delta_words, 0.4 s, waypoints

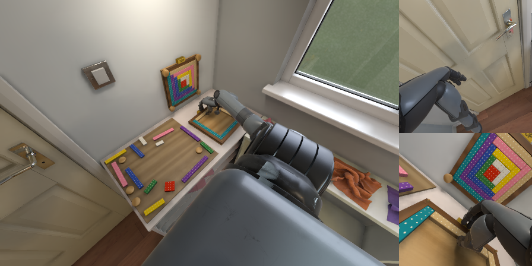R 32 657 718, -20 96 18, -74 -27 62, 27, tips 17 24 124, 25 68 124, 6 68 124, -13 40 66. L -643 403 -155, 0 100 0, 77 0 -64, 96, tips 17 13 122, 29 -106 123, 6 -107 125, -18 -107 121. Base. Head -50 51. Camera 693, 0 78 63, 100 0 0

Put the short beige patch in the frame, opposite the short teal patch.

R right 4 down 1 near 3 tipaway 0 close 1t500502500i500500500m500500500r500500500 L right 0 B500500500 E500500
